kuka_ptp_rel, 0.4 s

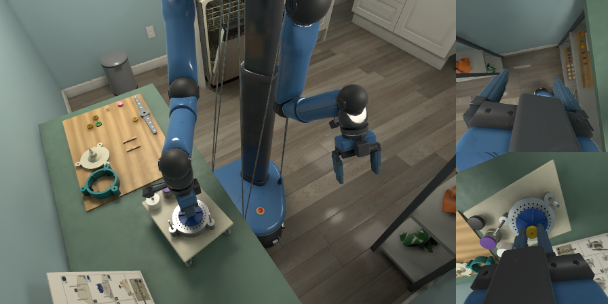R joints -34 40 64 0 -104 -112, 560 106 158, 0 0 -100, 56 83 0, 23. L joints 58 -9 145 0 -109 -18, 254 497 237, 24 40 -88, 66 -73 -15, 94. Torso joints 809. Base. Camera 838 447 930, -52 -35 -78, -52 86 -4

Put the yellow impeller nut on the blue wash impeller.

R: PTP_REL {A1 0.05, A2 -0.34, A3 -0.86, A4 0.01, A5 1.20, A6 -0.04}
R: GRIP(15.4)
L: PTP_REL {A1 -0.05, A2 -0.01, A3 0.02, A4 -0.04, A5 0.00, A6 0.03}
